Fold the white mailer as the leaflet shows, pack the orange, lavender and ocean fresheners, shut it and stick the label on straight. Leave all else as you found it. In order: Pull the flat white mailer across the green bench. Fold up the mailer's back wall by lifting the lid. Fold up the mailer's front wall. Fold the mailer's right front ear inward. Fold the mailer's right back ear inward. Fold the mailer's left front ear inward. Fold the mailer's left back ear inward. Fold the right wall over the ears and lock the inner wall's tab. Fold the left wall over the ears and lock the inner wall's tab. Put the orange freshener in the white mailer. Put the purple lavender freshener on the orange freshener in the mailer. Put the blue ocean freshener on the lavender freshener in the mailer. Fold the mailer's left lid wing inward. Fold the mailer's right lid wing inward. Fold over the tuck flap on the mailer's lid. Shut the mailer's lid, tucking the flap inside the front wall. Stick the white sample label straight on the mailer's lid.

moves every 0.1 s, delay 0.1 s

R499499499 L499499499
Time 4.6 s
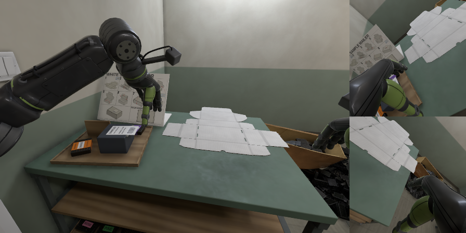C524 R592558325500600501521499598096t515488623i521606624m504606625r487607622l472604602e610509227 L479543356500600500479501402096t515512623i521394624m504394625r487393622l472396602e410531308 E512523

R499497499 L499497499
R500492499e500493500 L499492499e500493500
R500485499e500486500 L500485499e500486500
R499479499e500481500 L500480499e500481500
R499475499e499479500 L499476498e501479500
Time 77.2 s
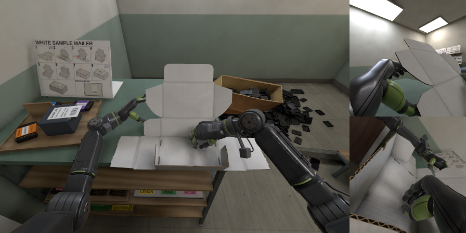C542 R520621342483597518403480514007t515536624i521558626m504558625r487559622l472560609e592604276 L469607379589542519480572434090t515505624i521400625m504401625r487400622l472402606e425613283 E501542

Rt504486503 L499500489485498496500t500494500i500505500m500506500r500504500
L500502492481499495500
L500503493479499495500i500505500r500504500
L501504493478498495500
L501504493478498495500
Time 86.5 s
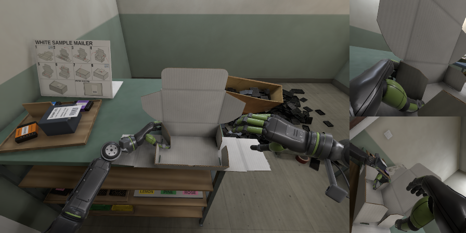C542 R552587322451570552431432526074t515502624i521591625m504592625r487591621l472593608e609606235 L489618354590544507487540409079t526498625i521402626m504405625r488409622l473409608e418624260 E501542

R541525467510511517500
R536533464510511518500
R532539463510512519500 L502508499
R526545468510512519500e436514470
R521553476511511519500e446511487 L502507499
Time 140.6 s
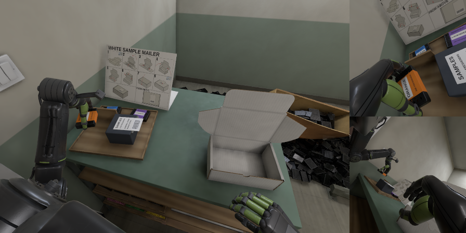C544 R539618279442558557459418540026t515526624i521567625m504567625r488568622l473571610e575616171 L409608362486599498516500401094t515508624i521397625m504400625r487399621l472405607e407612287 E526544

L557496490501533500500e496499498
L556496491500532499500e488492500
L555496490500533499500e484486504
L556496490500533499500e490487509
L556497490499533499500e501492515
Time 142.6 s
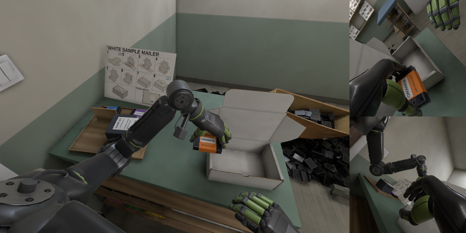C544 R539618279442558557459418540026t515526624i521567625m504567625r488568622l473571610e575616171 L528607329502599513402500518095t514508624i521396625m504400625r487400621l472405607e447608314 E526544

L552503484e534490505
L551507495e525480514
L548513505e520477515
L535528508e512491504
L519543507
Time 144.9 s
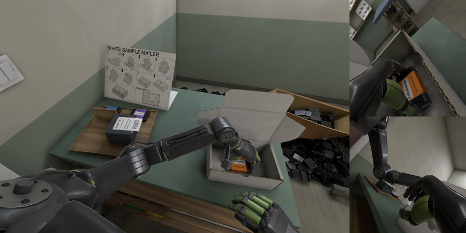C544 R539618279441558557459418540026t515526624i521567625m504567625r488568622l473571610e574616171 L560638327504599513402502518096t515511623i521397625m504402626r487401622l472405607e463608311 E526544

hold
Lt501479504i500507502m500506500r500502500
Lt500492502i500502501m500502500r500501500
Lt500501500i500499500m500499500r500499500l500499500
Lt500503498i500497499m500497500r500497500l500497499
Lt500505497i500495498m500495500r500497500l500496498
Lt500509494i500488494m500487496r500487496l499486492
Lt500506497i500491496l500488493
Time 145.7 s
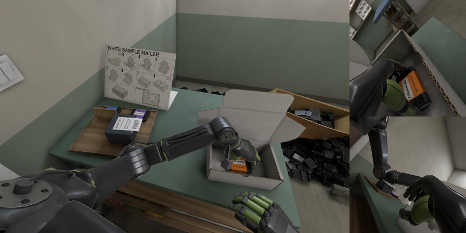C544 R539618279441558557459418540026t515526624i521567625m504567625r488568622l473571610e574616171 L560638327504599513402502518096t515513622i521395624m504398626r487399622l472403606e463608311 E526544

Lt500502499i500492496
L499496499t502500501l500496497
L498479499501500501500
L497458500t499500500i501495497
L493447498i501495497l499498498
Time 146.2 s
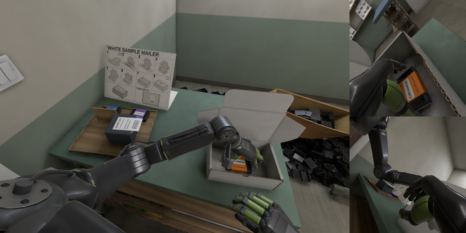C544 R539618279441558557459418540026t515526624i521567625m504567625r488568622l473571610e574616171 L560634327504599514402501518096t517519620i521389622m504387622r487387618l472391599e464606312 E526544

L486447496
L472458493
L457471491
L447483496l500498498
L444492504500500501500t500498501i500502500m500503501r500502502l499500500
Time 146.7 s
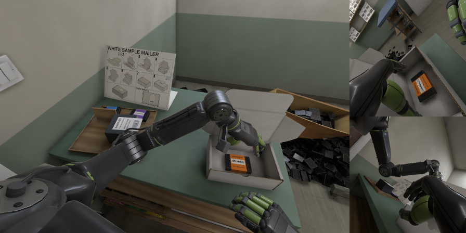C544 R539618279441558557459418540026t515526624i521567625m504567625r488568622l473571610e574616171 L548610324504599514402501518096t515519619i521388622m504387622r487387618l472392600e458600319 E526544

L444497512
L444499516501501501500m500502501l499499499
L445500517t500499501
L446500518501501500500i500496498
L446500520502501500500l500498499e450492486
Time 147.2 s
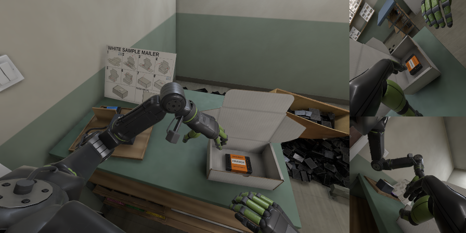C544 R539618279441558557459418540026t515526624i521567625m504567625r488568622l473571610e575616171 L518608331503599516402500519096t515517620i521394624m504389623r487389620l472394601e431599318 E526544

L447501523e455490485
L452502529502500501500
L457502535502500500500l499498498
L461502540502501500500
L464503543502501500500
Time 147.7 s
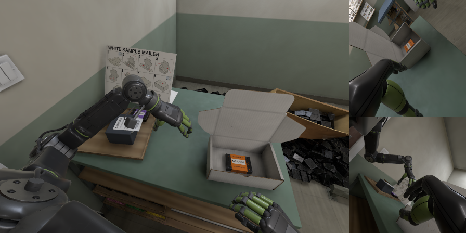C544 R539618279442558557459418540026t515526624i521567625m504567625r488568622l473571610e575616171 L491609346504598520402500520096t515517621i521394624m504389623r487389620l472393600e408593311 E526544

L466503543
L465502544502500501500l500498499
L466503543503501501500
L466503543503501500500
L465502543503500500500l499498498
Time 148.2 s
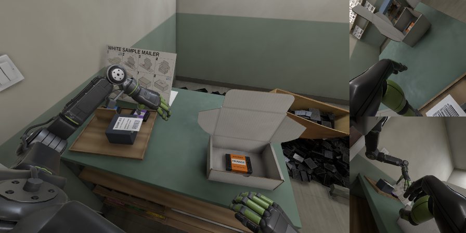C544 R539618279442558557459418540026t515526624i521567625m504567625r488568622l473571610e575616170 L471611370505597523402500522096t515517621i521394624m504389623r487389620l472393601e404588312 E526544

L466502543503500500500
L466503542502501501500
L468502540502501501500l500498499
L480500526l500498499
L494499508
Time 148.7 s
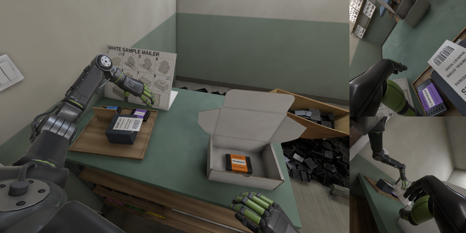C544 R539618279442558557459418540026t515526624i521567625m504567625r488568622l473571610e575616170 L452613394506596526403500523096t515517621i521394624m504389623r487389620l472394601e412582321 E526544

Ll499499499
hold
Ll499498499
Ll500498499
hold
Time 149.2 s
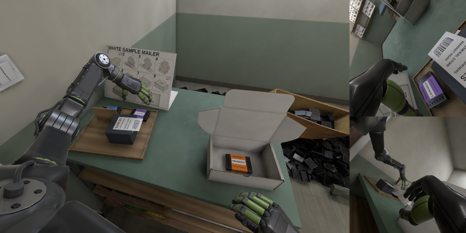C544 R539618279442558557459418540026t515526624i521567625m504567625r488568622l473571610e575616170 L450613397505596527403499523096t515517621i521394624m504389623r487389620l472394601e413580322 E526544

Ll500499499
L501498498
hold
hold
L499512500t500502498i500492496m500497498r500497498l500497498
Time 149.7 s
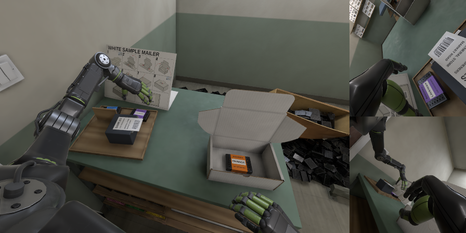C544 R539618279442558557459418540026t515526624i521567625m504567625r488568622l473571610e575616170 L450613397505596527403499523096t515517621i521394624m504389623r487389620l472392599e413580322 E526544

L498526501500501499500t500503498i500490495
L498531501
L498530501501501500500
L498530500501501500500
L500529499
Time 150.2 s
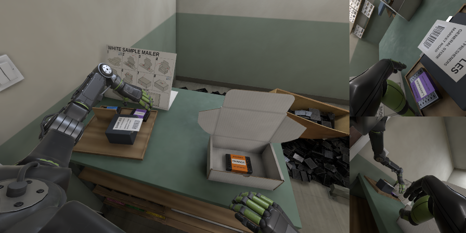C544 R539618279442558557459418540026t515526624i521567625m504567625r488568622l473571610e575616170 L449626398506596527403500524096t515519619i521389622m504386621r487386618l472389597e415584321 E526544

L500522499500501500500
L500514498
L500506499
hold
Li501496497
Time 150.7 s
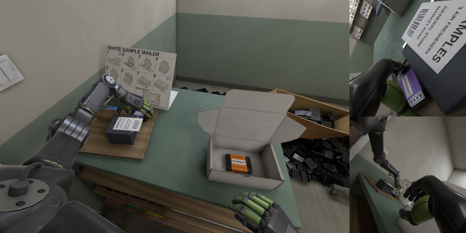C544 R539618279442558557459418540026t515526624i521567625m504567625r488568622l473571610e575616170 L449637398507596527403500525096t515519619i520388621m504386621r487386618l472389597e418587321 E526544

Lt500495502i501505502m500505503r500506503l500505503
Lt500488505i501507503m500512504r500512504l500509506
Lr500512503l500510506
Lm500511502r500510501l500509505
Lt500505498m500514501r500513500
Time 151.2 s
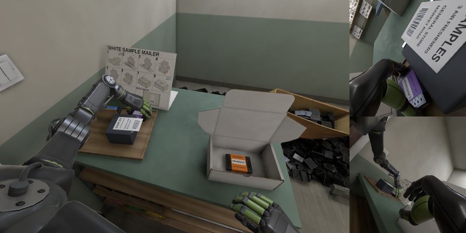C544 R539618279442558557459418540026t515526624i521567625m504567625r488568622l473571610e575616170 L449637398507596527403500525096t515512623i521395624m504397625r487398621l472398603e418587321 E526544

Lm500513500r500513500
Lt501498501i500503501m500499500r500501500l500501501
L501498499t500483505i500506502m500496500r500495500
Lt499473506i499510503m500496500r500492500
Lt500477504i499510502m500504500r501502501
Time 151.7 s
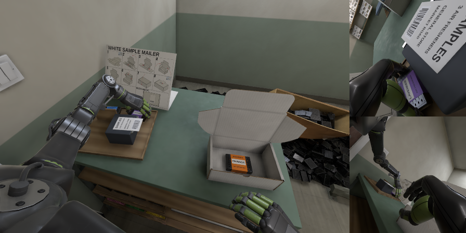C544 R539618279442558557459418540026t515526624i521567625m504567625r488568622l473571610e575616170 L449637398507596527403500525096t515513622i521398625m504402625r487402621l472402606e418587321 E526544

Lt501480504i499512503m500508500r501507501l500501501
Lt502483503m500509500
hold
Lt501480504
hold
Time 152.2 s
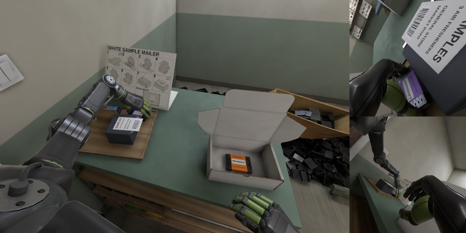C544 R539618279442558557459418540026t515526624i521567625m504567625r488568622l473571610e575616170 L449637398507596527403500525096t515513623i521399626m504404625r488404622l472403606e418587321 E526544

L500497499
L500490499i500510502m500505500r500504500
L500478499
L500462499
L500450499
L501444499i500509502m500503500r500502500
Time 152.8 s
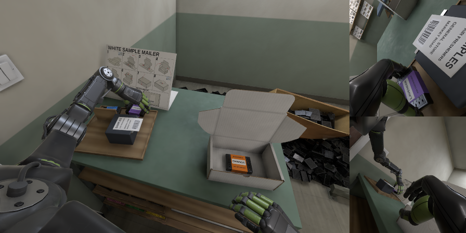C544 R539618279442558557459418540026t515526624i521567625m504567625r488568622l473571610e575616170 L449626398507596527403500525096t516514622i521399626m504405625r487405622l472403606e416585321 E526544

L501447499
L500468499
hold
hold
L501498498
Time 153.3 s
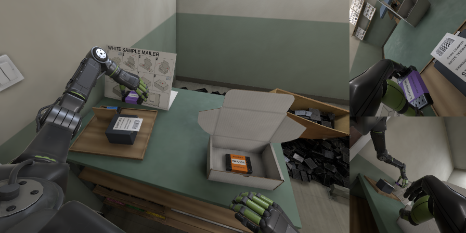C544 R539618279442558557459418540026t515526624i521567625m504567625r488568622l473571610e575616170 L449608398507596527403500525096t516514622i521399626m504404625r487405622l472403606e415578324 E526544

L501498498
hold
hold
L516497481500499500500
L531497461499499500500e478519479
L537497452499499500500e477517478
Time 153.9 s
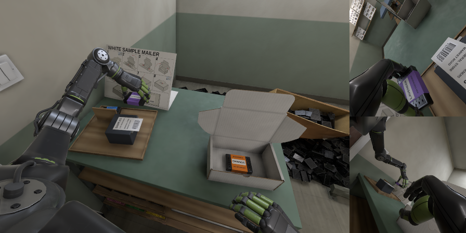C544 R539618279442558557459418540026t515526624i521567625m504567625r488568622l473571610e575616170 L454608392507596527403500525096t516514622i521399626m504404625r487405622l472403606e413580321 E526544

L538496451498499500500
L539497452498499500500
L539497453498499500500
L539497452498499500500
L538497453498499500500
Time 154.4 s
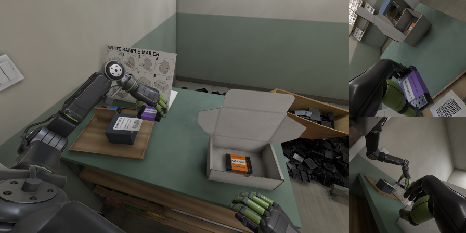C544 R539617279442558557459418540026t515526624i521567625m504567625r488568622l473571610e575616170 L474607367505597524403499523096t516514622i521399626m504404625r487405622l472403606e405587312 E526544

L538497453498499500500
L538498453498499500500
L542498455498499500500
L545498460498499500500
L549499467498499500500
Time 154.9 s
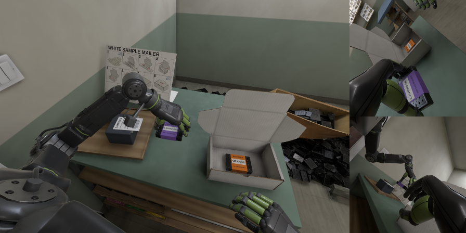C544 R539617279442558557459418540026t515526624i521567625m504567625r488568622l473571610e575616171 L496607342504598521402499521096t516514622i521399626m504404625r487405622l472403606e410593313 E526544

L553499474499499500500
L556499478499499500500
L556500480498499500500e556510508
L556500480e556508504
L557500481500499499500
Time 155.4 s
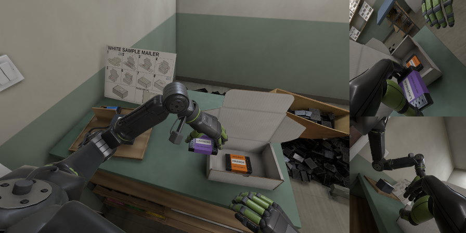C544 R539618279442558557459418540026t515526624i521567625m504567625r488568622l473571610e575616171 L526608328502598518402499519096t516514622i521399626m504404625r487405622l472403606e436600319 E526544

L557502487t499479504m501503500
L556505495
L551516503
L541529508
L524543507
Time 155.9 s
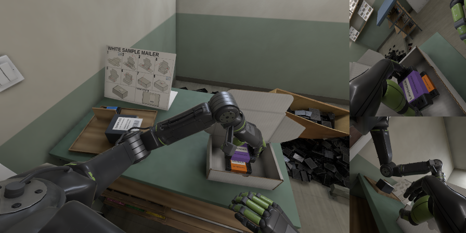C544 R539618279441558557459418540026t515526624i521567625m504567625r488568622l473571610e574616171 L556613325502598517402499518096t515514622i521399626m505404625r487405622l472403606e463599319 E526544

L507551504
L498539502t501479504i499509502r499502501
L497520501
L498509500
L498507500
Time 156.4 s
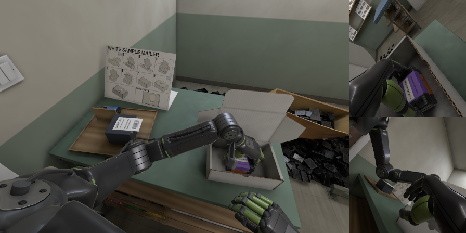C544 R539618279442558557459418540026t515526624i521567625m504567625r488568622l473571610e574616171 L560632327503598518402500518096t515514622i521399626m505404625r487404622l472403606e465605313 E526544

L498504500
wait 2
Lt502483504i500507502
Lt501494502i500503501m500501500r500501500
Lt500501500i500499500m500499500r500499500l500499500
Lt500503499i500496499m500497500r500497500l500498499
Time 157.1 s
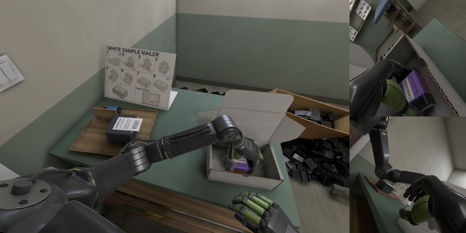C544 R539618279441558557459418540026t515526624i521567625m504567625r488568622l473571610e574616171 L560633327503598518402500518096t515515622i521399626m505404625r486404622l472403606e464606313 E526544

Lt500504499i500494498m500495500r500495500l500496498
Li500488495m500488499r501490499l499491495
Lt500499500i500493496m500490499r501490499l499491495
Lt500497501i500499499r501493499l500496498
L499496499t500497501i500502501l500498499
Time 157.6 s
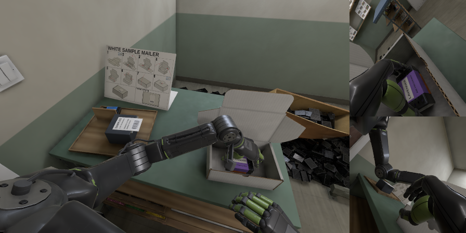C544 R539618279441558557459418540026t515526624i521567625m504567625r488568622l473571610e574616171 L560634327503598518402500518096t515517621i521391623m504392625r487393621l472395602e464606313 E526544

L499477500t500498501
L498455500l500499499
L488448496
L475453492t500499500
L460466492l499497498
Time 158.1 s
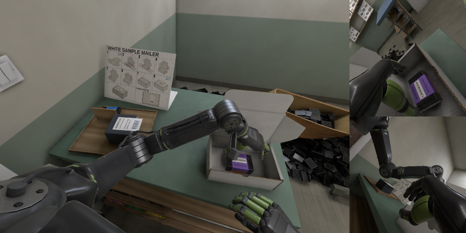C544 R539618279441558557459418540026t515526624i521567625m504567625r488568622l473571610e574616171 L556616325503598518402500518096t515515622i521392624m504391624r487392621l472397603e465601317 E526544

L450480493l499496498
L445489498
L444494505t500503498i500496497m500496497r500495497l500496497
L443498509498493500500t500508496i500492495m500493496r500493495l500495496
L444499511497485500500t500506496i500492495l500494496e448504489
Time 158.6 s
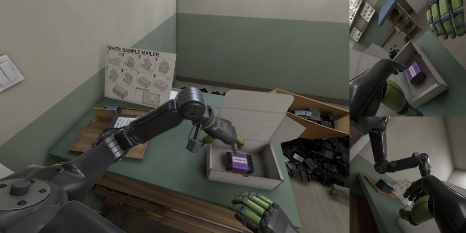C544 R539618279441558557459418540026t515526624i521567625m504567625r488568622l473571610e574616171 L530607325504598518401501516096t515516621i521392623m504389623r487389620l472393600e445600320 E526544

L444498512497476499500i500493496e450503485
L445498513497468499500t500501499
L446499517496465498500i500496497
L449499523496464498500i500496497
L454499531496465498500i500496497
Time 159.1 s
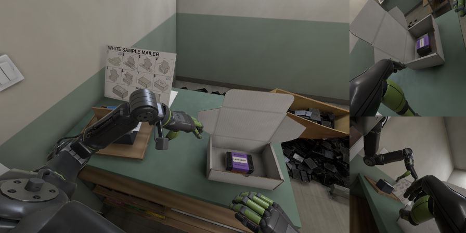C544 R539618279442558557459418540026t515526624i521567625m504567625r488568622l473571610e575616171 L500607333500599512407504464096t515521618i521388622m504384620r487385616l472387596e417601311 E526544

L458499538496464498500i500496497
L462500542496465499500e489497493
L464500544496465499500e497499498
L465500544496465498500i501496497
L465500545497464498500i501496497
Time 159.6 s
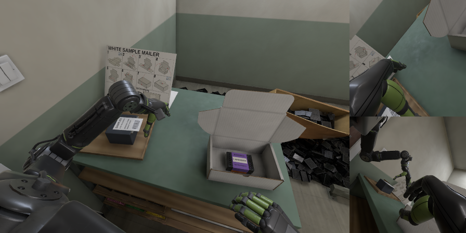C544 R539618279442558557459418540026t515526624i521567625m504567625r488568622l473571610e575616171 L478607354499600503450502414096t515521618i521388622m504384620r487385616l472387596e406598306 E526544

L465500545498464500500i500496497
L464500544499464501500i500496497
L462501541499464502500i500496497
L460502538499464502500i500496497
L457503535500464503500i500496497
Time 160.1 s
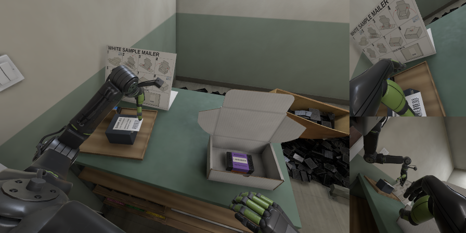C544 R539618279442558557459418540026t515526624i521567625m504567625r488568622l473571610e575616171 L458607378500600498515498401096t515521618i521388621m504384620r487385616l472387596e410596310 E526544

L454505532500464503500i500497497
L453506529500464502500i501497497
L452506528499465502500i501497497
L452505528499465503500i501496497
L453505528499465503500i500496497
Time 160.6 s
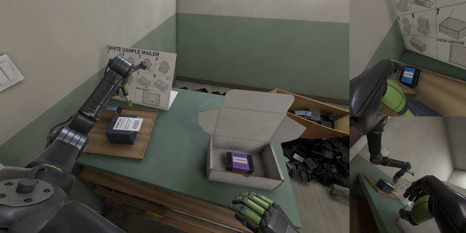C544 R539618279442558557459418540026t515526624i521567625m504567625r488568622l473571610e575616170 L432610395500600495574497433096t515521618i521388622m504384620r487385616l472387596e417592317 E526544

L459505524500469503500i500496497
L467503519500475503500i500496497
L470502516500478502500i500496497
L480501510500485502500i500496497
L492500503i500496497
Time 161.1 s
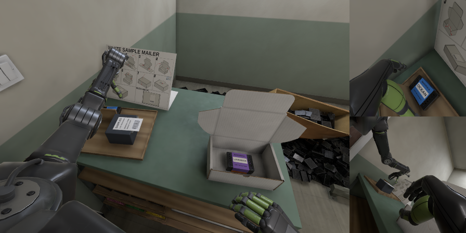C544 R539618279442558557459418540026t515526624i521567625m504567625r488568622l473571610e575616170 L412612407500600493598498478096t515521618i521388622m504384620r487385616l472387596e428580328 E526544

L500499500501499501500i500496497
Li500496497
Lt500498501i500499498m500502501r500501501l500501501
L502509500
L503523501501500500500
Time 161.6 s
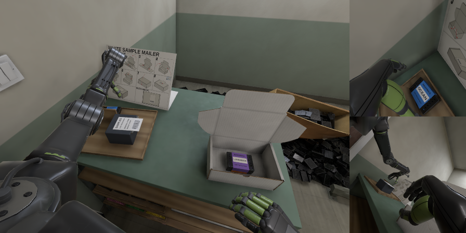C544 R539618279442558557459418540026t515526624i521567625m504567625r488568622l473571610e575616170 L411613408499600494598499480096t515520618i520389622m504385621r487385617l472388597e430577330 E526544

L504530501502499500500
L504530501503499500500
L503531500503500500500i501496497
L501531499503500500500i501496497
L500525499i501496497
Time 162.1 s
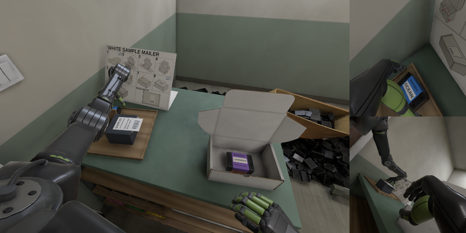C544 R539618279442558557459418540026t515526624i521567625m504567625r488568622l473571610e575616170 L413631409500600497598500481096t515519619i521391623m504386621r487385617l472388597e432583328 E526544

L501517499i500496497
L501508499i500496497
Li500497497
hold
Lt500495503i500513503m500509504r500508505l500512508
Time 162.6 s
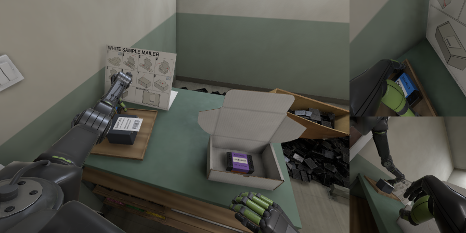C544 R539618279442558557459418540026t515526624i521567625m504567625r488568622l473571610e575616170 L413638409500600498598500481096t515519619i521389622m504386621r487385617l472388597e434585327 E526544

Lt500490505i500511504m500512504r500512505l500515509
Lt500490505i500507504m500512503r500512503
Lt500491503i500506502m500496499r500512501l501508504
Lt500491501i500514501r500512500l500501501
Lt500504499i500513500r500512500l500506502
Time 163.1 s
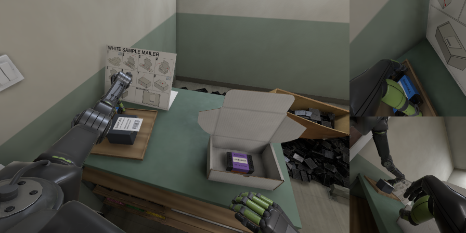C544 R539618279442558557459418540026t515526624i521567625m504567625r488568622l473571610e575616170 L413637409500600498598500481096t515509624i521401626m504394624r487401621l472404607e434585327 E526544

Lt500497501i500498500m500501500r500501500l500497499
Lt500487503i500497501m500505501r501498500
Lt500474504i500502501m500507501
Lt500473503i499509501m500506501r501503501
Lm500506501
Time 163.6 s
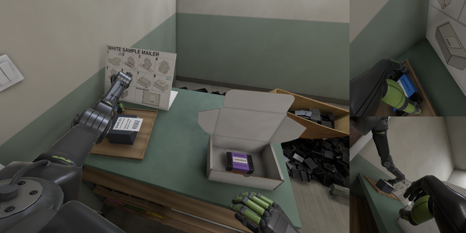C544 R539618279442558557459418540026t515526624i521567625m504567625r488568622l473571610e575616170 L413637409500600498598500481085t517501626i521408627m504393624r487397621l473403606e434585328 E526544

Lt498483501m500510502r501509502l500499500
hold
Lt497484500i500504500
Lr502508502
L501497498
